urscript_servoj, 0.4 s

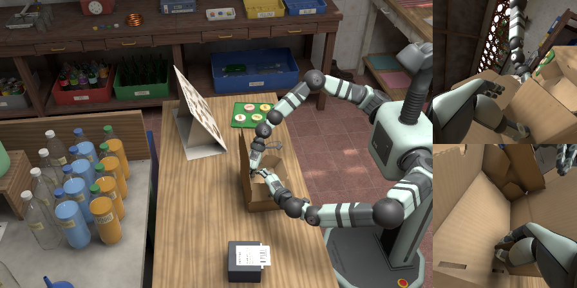R joints 118 13 29 76 0 -21 -68, 625 -75 835, 14 -5 -99, 47 88 2, 0, tips 13 33 103, 18 43 104, 3 42 104, -10 41 101. L joints 108 44 51 83 -23 -32 -85, 599 92 950, 31 -61 -73, -17 72 -67, 81, tips 16 6 103, 17 -89 104, 4 -90 105, -11 -90 102. Torso joints 618. Base. Camera 831 1120 2069, -4 -75 -65, -99 9 -5
servoj([2.0549, 0.2235, 0.4985, 1.3179, -0.0023, -0.3711, -1.1868]) # right
rq_move(255) # right
set_thumb([0.013, 0.033, 0.103]) # right
set_index([0.018, 0.043, 0.104]) # right
set_middle([0.003, 0.042, 0.104]) # right
set_ring([-0.010, 0.041, 0.101]) # right
servoj([1.8775, 0.7623, 0.8845, 1.4560, -0.3955, -0.5500, -1.4875]) # left
rq_move(0) # left
set_thumb([0.016, 0.006, 0.103]) # left
set_index([0.017, -0.089, 0.104]) # left
set_middle([0.004, -0.090, 0.105]) # left
set_ring([-0.011, -0.090, 0.102]) # left
set_torso([0.618])
set_base([0.000, 0.000, 0.0000])

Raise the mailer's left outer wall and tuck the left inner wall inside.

servoj([2.0131, 0.2181, 0.4886, 1.2989, -0.0049, -0.3683, -1.1975]) # right
set_thumb([0.016, 0.053, 0.094]) # right
set_index([0.017, 0.033, 0.099]) # right
set_middle([0.004, 0.038, 0.102]) # right
set_ring([-0.010, 0.041, 0.100]) # right
servoj([1.7451, 0.8812, 0.9261, 1.2881, -0.5599, -0.7748, -1.4434]) # left
set_thumb([0.014, 0.007, 0.104]) # left
set_index([0.018, -0.089, 0.104]) # left
set_middle([0.004, -0.090, 0.106]) # left
set_torso([0.617])
set_base([0.000, 0.000, -0.0001])
